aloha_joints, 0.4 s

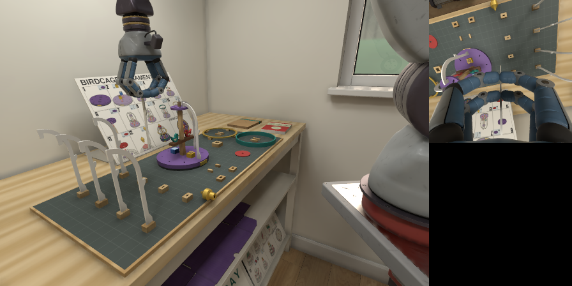R joints 31 26 93 0 63 -73, 781 -287 1023, -2 2 -100, 74 68 0, 0, tips 19 -8 130, 18 6 129, -18 8 130, -18 -8 130. Torso joints 378. Base. Camera 641 311 1105, -4 -94 -33, -100 5 -2
[0.536, 0.457, 1.618, 0.008, 1.091, -1.282, 0.00, 0.019, -0.008, 0.130, 0.018, 0.006, 0.129, -0.018, 0.008, 0.130, -0.018, -0.008, 0.130, 0.378, 0.000, 0.000, 0.000]

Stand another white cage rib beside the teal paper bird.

[0.599, 0.469, 1.652, 0.014, 1.025, -0.515, 0.00, 0.019, 0.005, 0.120, 0.018, -0.014, 0.114, -0.018, -0.014, 0.114, -0.018, 0.014, 0.114, 0.378, 0.000, 0.000, 0.000]
